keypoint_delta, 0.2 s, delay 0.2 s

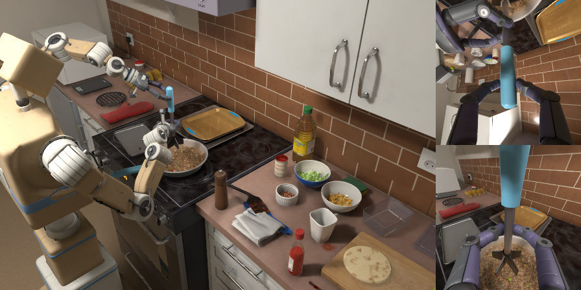R -218 802 1384, 14 25 96, 99 1 -15, 11, tips 0 -14 146, 0 14 147. L -221 681 1388, 82 57 5, -7 0 100, 22, tips 0 19 145, 0 -19 145. Base. Camera 1946, -2 56 83, 100 3 0

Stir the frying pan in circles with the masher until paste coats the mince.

R460553485512500499490500502t500530482i500457470 L460553485501499486499499515t500471486i500544473 B500500500
